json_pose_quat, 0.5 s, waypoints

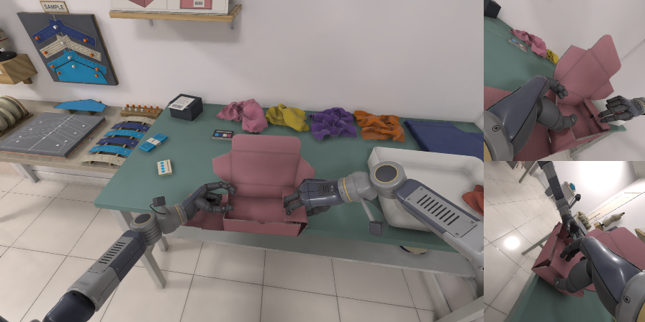R 532 -91 872, 21 29 -93, -12 95 28, 45, tips 15 16 125, 24 76 125, 6 76 125, -10 40 66, -21 39 60. L 549 109 865, 6 -99 -12, -99 -5 -10, 45, tips 21 -18 125, 24 -79 125, 10 -79 125, -10 -41 65, -21 -40 58. Base. Head 8 42. Camera 113 11 1419, 74 10 -67, 14 -99 0
{"right": {"position": [0.532, -0.091, 0.872], "rotation": [0.114, -0.042, 0.982, 0.145], "gripper": 0.045, "thumb": [0.015, 0.016, 0.125], "index": [0.024, 0.076, 0.125], "middle": [0.006, 0.076, 0.125], "ring": [-0.010, 0.040, 0.066], "little": [-0.021, 0.039, 0.060]}, "left": {"position": [0.549, 0.109, 0.865], "rotation": [0.429, 0.519, -0.538, 0.506], "gripper": 0.045, "thumb": [0.021, -0.018, 0.125], "index": [0.024, -0.079, 0.125], "middle": [0.010, -0.079, 0.125], "ring": [-0.010, -0.041, 0.065], "little": [-0.021, -0.040, 0.058]}, "base": [0.000, 0.000, 0.000], "head": [0.140, 0.732]}

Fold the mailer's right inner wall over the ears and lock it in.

{"right": {"position": [0.533, -0.079, 0.869], "rotation": [0.096, -0.037, 0.990, 0.099], "gripper": 0.042, "thumb": [0.015, 0.019, 0.124], "little": [-0.021, 0.039, 0.059]}, "left": {"position": [0.549, 0.109, 0.857], "rotation": [0.432, 0.524, -0.535, 0.502], "gripper": 0.050, "thumb": [0.015, -0.015, 0.124], "middle": [0.007, -0.079, 0.125]}, "head": [0.139, 0.731]}
